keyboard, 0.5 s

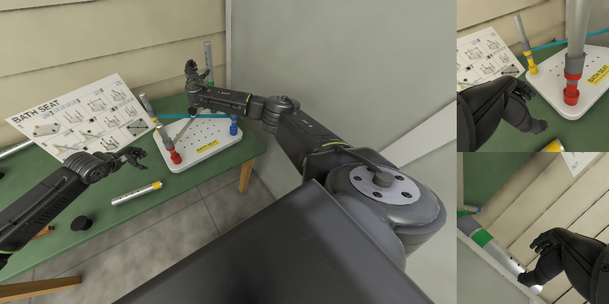R -116 343 669, 46 -1 89, -89 6 46, 51, tips 13 7 104, 18 71 106, 3 71 106, -10 71 102, -23 73 91. L -328 514 309, 38 92 12, 35 -2 -94, 51, tips 13 -8 105, 17 -72 106, 4 -72 105, -10 -71 102, -23 -72 92. Base. Camera 652, 0 82 57, 100 0 0

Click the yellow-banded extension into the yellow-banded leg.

R> x1 L> a41 f52 s60 k5 q3 j16 x6 thumb 0 -3 0 index 0 4 0 middle 0 4 0 ring 0 3 0 little 0 1 0
